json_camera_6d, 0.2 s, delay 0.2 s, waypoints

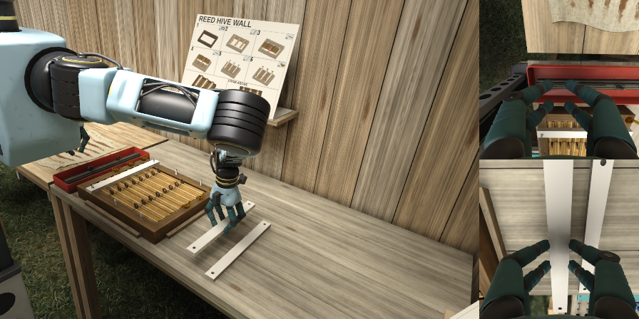R -44 184 925, -7 89 44, 82 30 -49, 24, tips 19 -19 130, 19 20 131, -19 20 131, -19 -19 130. L -594 -38 1142, -7 90 44, 57 -32 76, 16, tips 19 16 131, 19 -16 131, -19 -16 131, -19 16 131. Base. Camera 633, 7 -90 -44
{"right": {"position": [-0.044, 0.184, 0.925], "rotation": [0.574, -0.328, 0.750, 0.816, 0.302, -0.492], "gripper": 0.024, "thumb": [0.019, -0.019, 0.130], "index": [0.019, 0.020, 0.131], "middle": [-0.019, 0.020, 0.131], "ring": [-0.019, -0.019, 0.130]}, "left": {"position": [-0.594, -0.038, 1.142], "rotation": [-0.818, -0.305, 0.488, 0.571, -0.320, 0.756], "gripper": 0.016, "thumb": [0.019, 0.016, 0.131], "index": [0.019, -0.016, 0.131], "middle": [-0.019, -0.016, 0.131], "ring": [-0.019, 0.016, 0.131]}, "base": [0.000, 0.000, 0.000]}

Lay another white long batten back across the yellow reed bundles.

{"right": {"position": [-0.112, 0.120, 0.951], "rotation": [0.572, -0.327, 0.752, 0.818, 0.300, -0.492], "gripper": 0.010, "thumb": [0.019, -0.001, 0.122], "index": [0.019, -0.010, 0.116], "middle": [-0.019, -0.010, 0.116], "ring": [-0.019, 0.010, 0.116]}, "left": {"position": [-0.594, -0.038, 1.142], "rotation": [-0.817, -0.308, 0.487, 0.572, -0.323, 0.754], "gripper": 0.016, "thumb": [0.019, 0.016, 0.131], "index": [0.019, -0.017, 0.131], "middle": [-0.019, -0.016, 0.131], "ring": [-0.019, 0.016, 0.131]}, "base": [0.000, 0.000, 0.000]}
